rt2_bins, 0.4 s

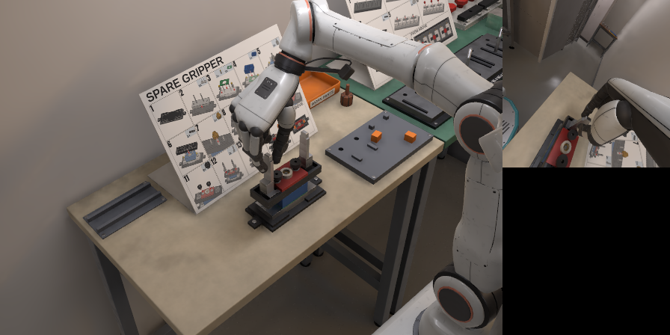R 501 115 165, -1 0 -100, -1 100 0, 5, tips 22 48 176, 24 84 178, 9 64 91, -14 60 81, -32 58 73. Base. Camera -169 690 942, 58 -46 -67, -65 -76 -4

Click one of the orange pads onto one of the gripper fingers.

0 128 128 130 128 128 128 246 127 128 128 128 128 128 127 126 134 128 128 131 129 125 133 128 128 128
